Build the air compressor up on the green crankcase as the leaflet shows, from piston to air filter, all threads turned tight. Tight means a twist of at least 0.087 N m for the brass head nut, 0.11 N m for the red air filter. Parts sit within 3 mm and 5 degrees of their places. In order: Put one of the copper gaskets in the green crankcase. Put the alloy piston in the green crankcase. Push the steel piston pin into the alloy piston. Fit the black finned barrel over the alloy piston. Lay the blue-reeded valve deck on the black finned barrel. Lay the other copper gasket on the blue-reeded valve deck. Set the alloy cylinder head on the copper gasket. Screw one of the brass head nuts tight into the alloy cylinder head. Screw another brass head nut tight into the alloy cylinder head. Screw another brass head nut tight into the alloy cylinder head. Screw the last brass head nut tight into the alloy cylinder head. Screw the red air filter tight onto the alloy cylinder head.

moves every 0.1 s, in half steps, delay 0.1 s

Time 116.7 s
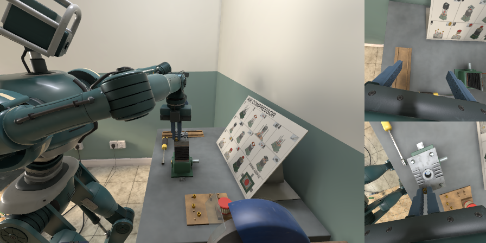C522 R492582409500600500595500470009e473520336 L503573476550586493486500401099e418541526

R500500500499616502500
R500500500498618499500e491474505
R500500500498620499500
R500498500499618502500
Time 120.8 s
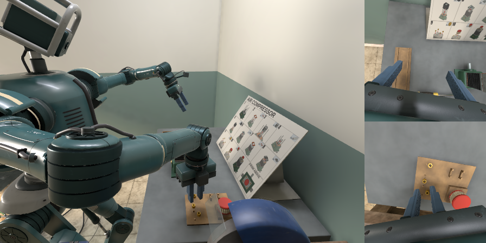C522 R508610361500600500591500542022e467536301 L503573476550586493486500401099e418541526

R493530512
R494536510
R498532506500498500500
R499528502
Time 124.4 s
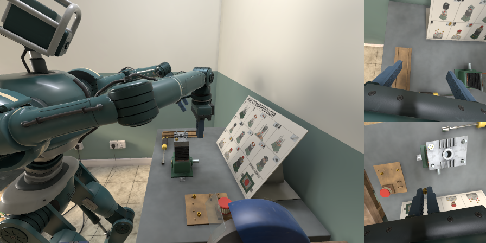C522 R513576407500600500480500598009e474526340 L503573476550586493486500401099e418541526

R454486589501436498500
R460496574501446498500
R468506558500458500500
R483518532500476500500
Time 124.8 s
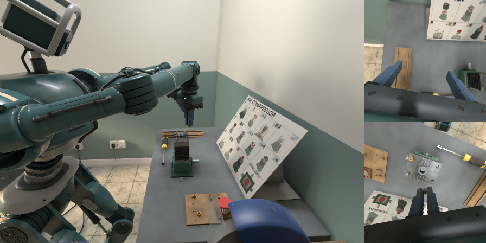C522 R503574425500600500438500579009e472525357 L503573476550586493486500401099e418541526

R492526514500490500500
R497518503
hold
R500500500
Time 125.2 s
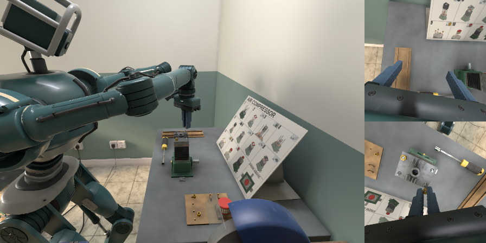C522 R502578427500600500435500576009e472527359 L503573476550586493486500401099e418541526

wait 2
R496504499
R493506495
R492506493
R496508494
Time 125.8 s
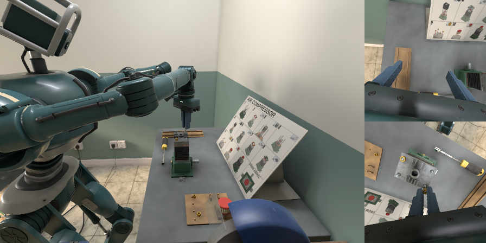C522 R501579426500600500435500576009e472527357 L503573476550586493486500401099e418541526

R498510499
R500510500
R500510500
R500512500
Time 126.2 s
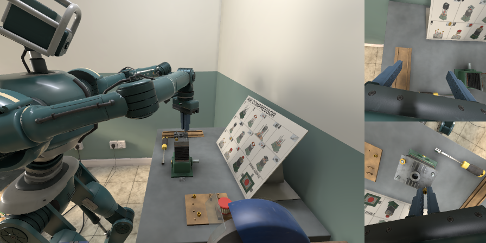C522 R501581426500600500435500576009e472528356 L503573476550586493486500401099e418541526

R500512500
R500500500
hold
hold
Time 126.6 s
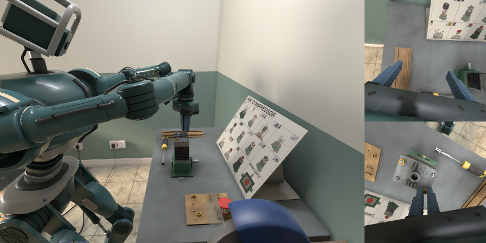C522 R501582426500600500435500576009e472529356 L503573476550586493486500401099e418541526

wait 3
R500500500500548500500
R500500500500596500500
R500500500500616500500
R500500500500616500500
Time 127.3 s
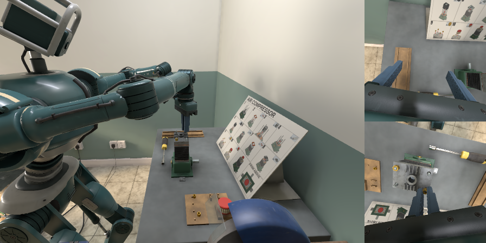C522 R501582426500600500465500593009e472528356 L503573476550586493486500401099e418541526

R500500500500618500500
R500500500500618500500
R500500500500618500500
R500500500500618500500
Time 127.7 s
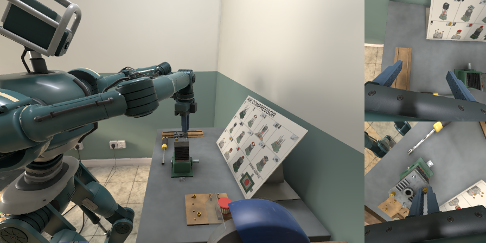C522 R501582426500600500548500588009e472527356 L503573476550586493486500401099e418541526

R500500500500618500500e498486506
R500500500499618502500
R500500500499618502500
R500500500498618499500
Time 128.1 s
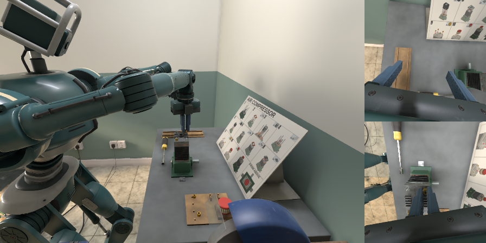C522 R501582426500600500598500520009e472524357 L503573476550586493486500401099e418541526

R500500500498618499500
R500500500500618500500e494482504
R500500500500620500500
R500498500500620500500
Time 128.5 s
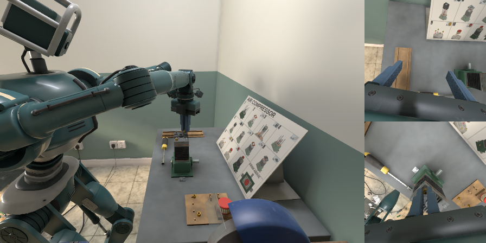C522 R501582426500600500578500438009e471522357 L503573476550586493486500401099e418541526

R500498500500618500500
R500498500500616500500
R500498500499618502500
R500498500499618502500
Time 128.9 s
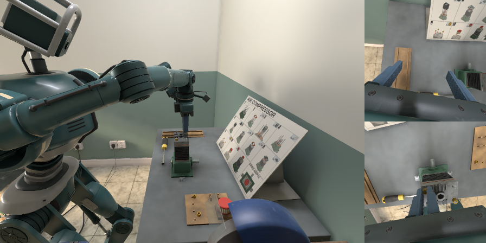C522 R501582426500600500491500400009e469518358 L503573476550586493486500401099e418541526

R500498500498618499500
R500498500498618499500
R500498500500618500500e489478511
R500498500500612500500
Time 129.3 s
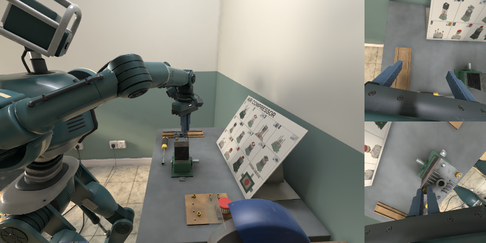C522 R501582426500600500425500434009e468516359 L503573476550586493486500401099e418541526

R500498500500568500500
R500498500500526500500
hold
hold
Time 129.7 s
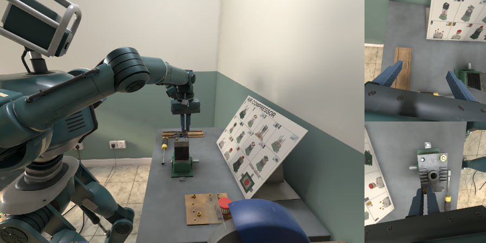C522 R501582426500600500402500481009e466513361 L503573476550586493486500401099e418541526

R500498500500500500508
hold
hold
hold
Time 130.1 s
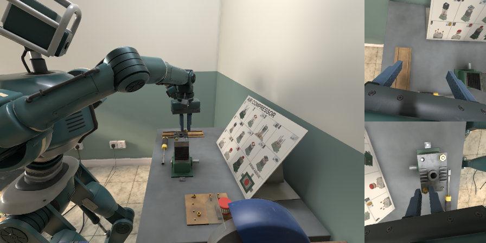C522 R501581426500600500402500482017e466512361 L503573476550586493486500401099e418541526

R500500500500492500500
R500500500500452500500
R500500500500408500500
R500500500500386500500
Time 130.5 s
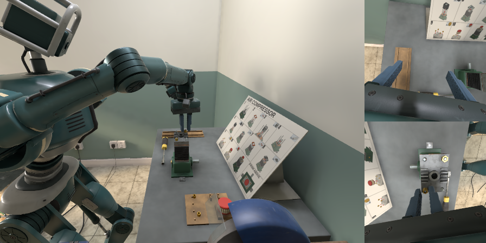C522 R501581426500600500405500467017e467513360 L503573476550586493486500401099e418541526

R500500500500382500500
R500500500500382500500
R500502500500384500500
R500500500500382500500
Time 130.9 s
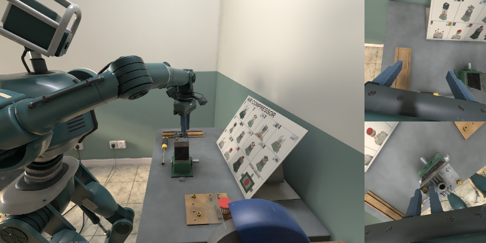C522 R501581426500600500463500407017e469517359 L503573476550586493486500401099e418541526

R500500500502380501500
R500500500503382499500
R500502500501382498500
R500500500500382500500e503508499
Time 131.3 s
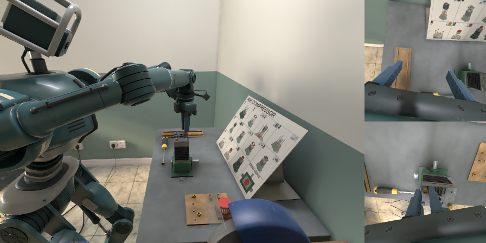C522 R501581426500600500547500412017e470521357 L503573476550586493486500401099e418541526

R500500500500382500500
R500500500500382500500
R500500500500382500500
R500500500502382501500
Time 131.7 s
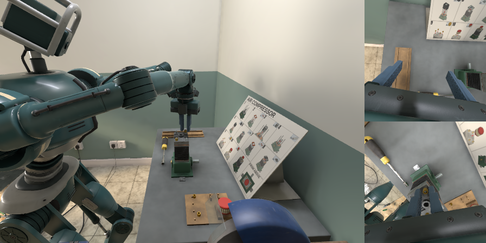C522 R501581426500600500599500490017e471524357 L503573476550586493486500401099e418541526

R500502500502382501500
R500500500500382500500
R500500500501380498500
R500500500500382500500
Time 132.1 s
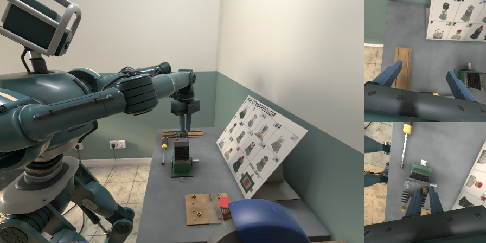C522 R501581426500600500579500561017e472526357 L503573476550586493486500401099e418541526

R500500500500382500500
R499500502500382500500
R500500500500382500500
R500502500500382500500
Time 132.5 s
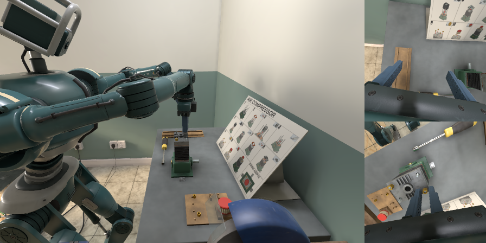C522 R501581426500600500504500600017e472528356 L503573476550586493486500401099e418541526

R500502500500388500489
R500502500500432500500
R500500500500476500500
hold
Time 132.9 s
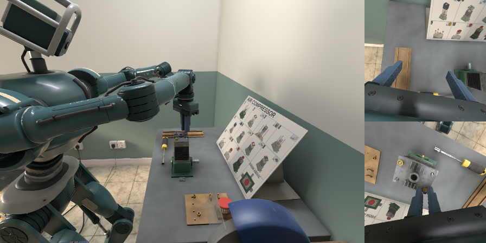C522 R501582426500600500435500576010e473530356 L503573476550586493486500401099e418541526

R500500500500508500500
R500500500500548500500e498490499
R500502500500592500500
R500502500500614500500
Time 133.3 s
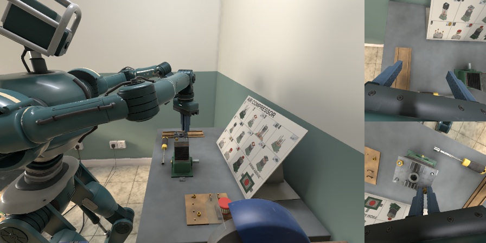C522 R501582426500600500446500584009e473529356 L503573476550586493486500401099e418541526

R500500500500618500500
R500500500500618500500
R500500500500618500500
R500500500500618500500
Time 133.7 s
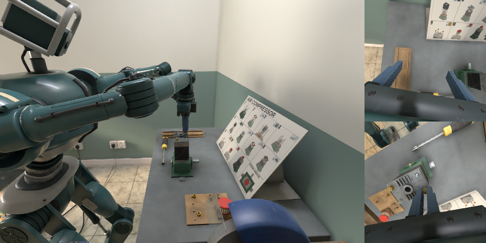C522 R501582426500600500538500592009e472527356 L503573476550586493486500401099e418541526

R500500500500620500500
R500500500500618500500
R500500500500618500500e497486503
R500500500500618500500
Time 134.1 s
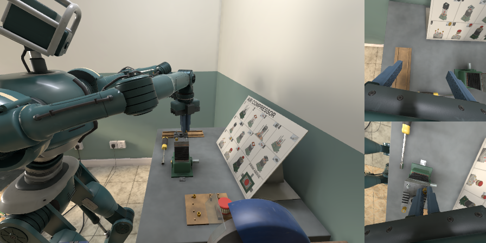C522 R501582426500600500592500540009e472526356 L503573476550586493486500401099e418541526

R500500500500618500500
R500500500499620502500
R500500500499618502500
R500500500500618500500e494482504
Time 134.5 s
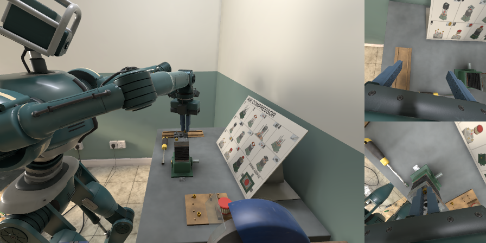C522 R501582426500600500590500455009e471523357 L503573476550586493486500401099e418541526

R500500500500618500500
R500500500500618500500
R500500500498620499500
R500500500497616501500
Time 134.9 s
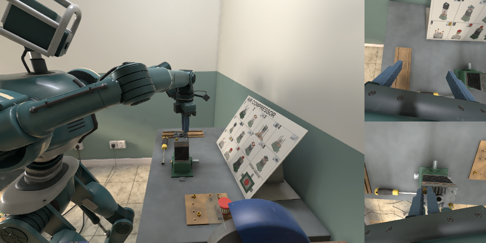C522 R501582426500600501513501401009e470519358 L503573476550586493486500401099e418541526

R500500500500618500500
R500500500500618500500
R500500500500620500500
R500500500497618501500e489480513
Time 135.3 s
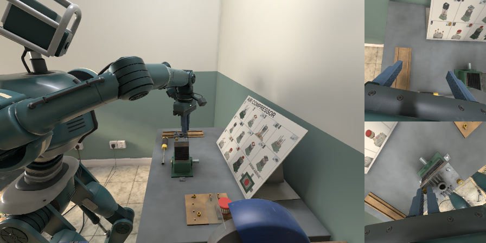C522 R501582426500600501432500427009e468516359 L503573476550586493486500401099e418541526

R500500500499608502500
R500500500500570500500
hold
hold
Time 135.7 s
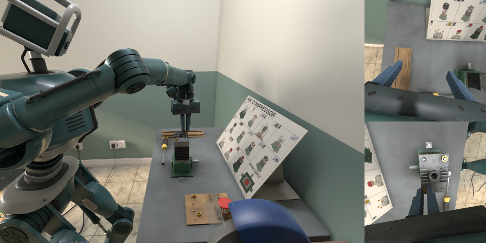C522 R501582426500600501402500480009e467513360 L503573476550586493486500401099e418541526

hold
R500500500500500500508
hold
hold
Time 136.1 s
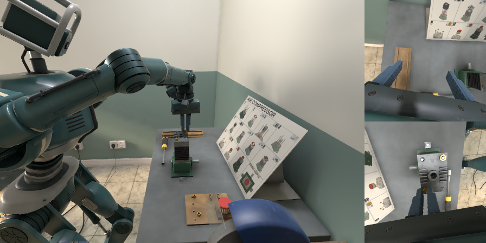C522 R501582426500600500402500482014e467513360 L503573476550586493486500401099e418541526

hold
R500500500500474500500
R500498500500428500500
R500498500500394500500
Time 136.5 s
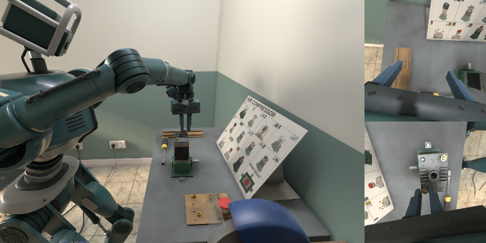C522 R501582426500600500405500468017e467514360 L503573476550586493486500401099e418541526

R500500500500382500500
R500500500500382500500
R501500498501382498500
R501500498501382498500
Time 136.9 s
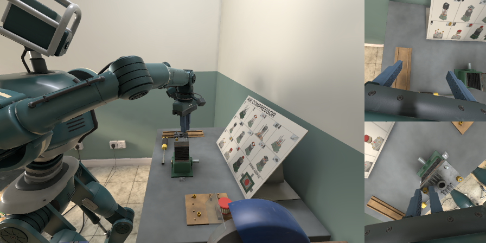C522 R501582426500600500453500412017e469517359 L503573476550586493486500401099e418541526

R500502500500382500500
R499500502500382500500
R500500500500382500500
R500500500502382501500
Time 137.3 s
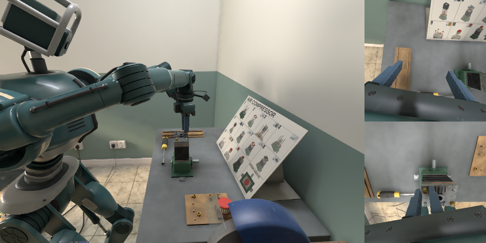C522 R501582426500600500537500407017e470521358 L503573476550586493486500401099e418541526

R500500500502382501500e503508497
R500500500500382500500
R500500500501382498500
R500502500500380500500
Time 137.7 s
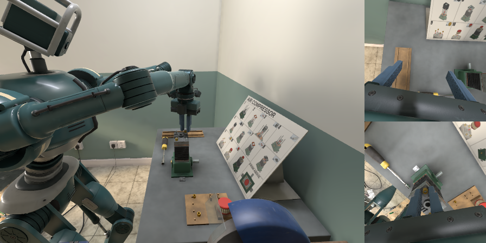C522 R501582426500600500598500479017e471524357 L503573476550586493486500401099e418541526

R501500498500382500500
R499500502500382500500
R500500500500382500500
R500500500500382500500
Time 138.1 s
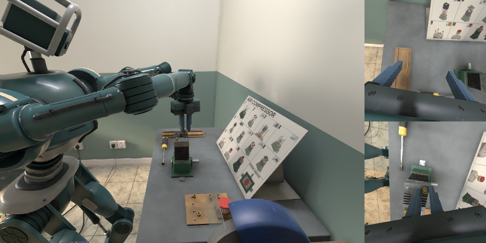C522 R501582426500600500585500552017e472526356 L503573476550586493486500401099e418541526

R502500501502382501500
R499500502502382501500
R500502500500382500500
R500502500500382500500
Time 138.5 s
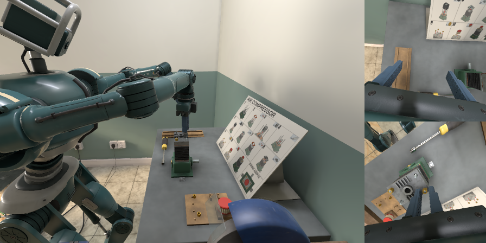C522 R501582426500600500515500599017e472528356 L503573476550586493486500401099e418541526

R500502500500382500500
R500502500500408500489
R500500500500454500500
R500500500500488500500
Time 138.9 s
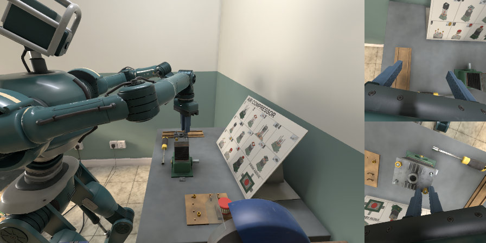C522 R501582426500600500436500577010e473530356 L503573476550586493486500401099e418541526

hold
R500500500500526500500
R500500500500572500500
R500500500500606500504e498486499
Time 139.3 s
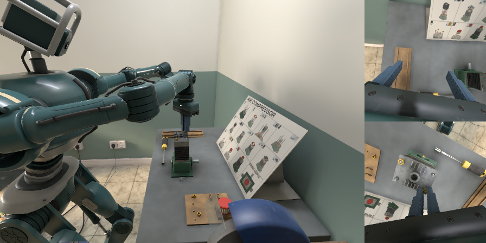C522 R501582426500600500440500580009e473530356 L503573476550586493486500401099e418541526

R500500500500618500500
R500500500500618500500
R500500500500616500500
R500500500498616499500
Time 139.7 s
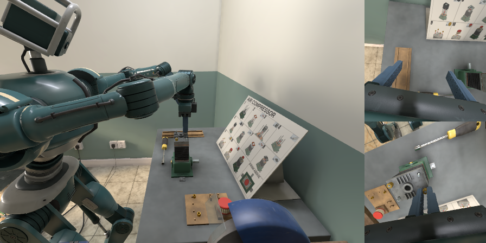C522 R501582426500600500518500598009e472528356 L503573476550586493486500401099e418541526

R500500500498618499500
R500500500500620500500
R499500502500620500500
R499500502500618500500
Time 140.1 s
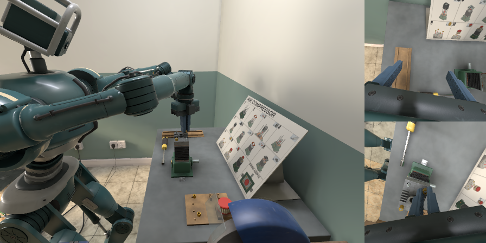C522 R501582426500600500587500550009e472526356 L503573476550586493486500401099e418541526

R499500502500618500500e495484502
R499500502500616500500
R500500500500618500500
R500500500500618500500
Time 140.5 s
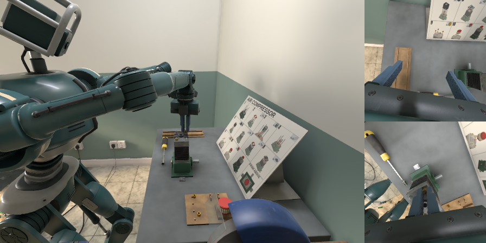C522 R501582426500600500590500456009e471523357 L503573476550586493486500401099e418541526

R500500500500618500500
R500500500500618500500
R500500500500620500500
R500500500499618502500e493482508
